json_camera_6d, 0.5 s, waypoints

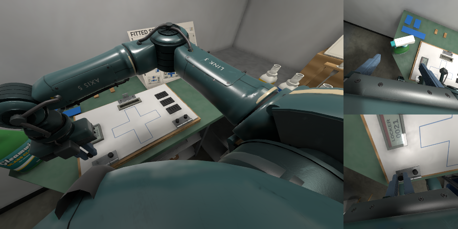R -255 121 353, 1 65 76, 85 -41 34, 15. L -448 9 135, -30 30 90, 78 -47 42, 105. Base. Head -31 49. Camera 418, 0 -65 -76
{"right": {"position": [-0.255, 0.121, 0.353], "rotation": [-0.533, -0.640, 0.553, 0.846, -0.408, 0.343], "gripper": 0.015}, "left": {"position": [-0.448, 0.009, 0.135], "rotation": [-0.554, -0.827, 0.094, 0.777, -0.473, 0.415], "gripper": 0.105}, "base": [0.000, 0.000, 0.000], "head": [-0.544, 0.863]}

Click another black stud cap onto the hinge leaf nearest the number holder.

{"right": {"position": [-0.252, 0.127, 0.355], "rotation": [-0.532, -0.642, 0.552, 0.846, -0.407, 0.343], "gripper": 0.000}, "left": {"position": [-0.448, 0.009, 0.135], "rotation": [-0.554, -0.827, 0.094, 0.777, -0.474, 0.415], "gripper": 0.105}, "base": [0.000, 0.000, 0.000], "head": [-0.543, 0.863]}
